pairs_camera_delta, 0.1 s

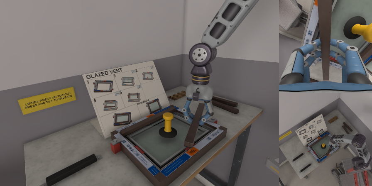R 227 102 606, 4 94 34, -89 -12 44, 19, tips 19 -17 145, 18 18 146, -18 17 145, -18 -18 146. Base. Camera 429, -6 -93 -37

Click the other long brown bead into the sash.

position x=-32 y=+25 z=-43 rotation rx=+0.0 ry=+12.1 rz=+5.6 grip=-15 thumb thumb_x=+0 thumb_y=+25 thumb_z=-13 index index_x=+0 index_y=-37 index_z=-21 middle middle_x=+0 middle_y=-36 middle_z=-20 ring ring_x=+0 ring_y=+37 ring_z=-21 | base forward=+0 left=+0 turn_left=+0.0
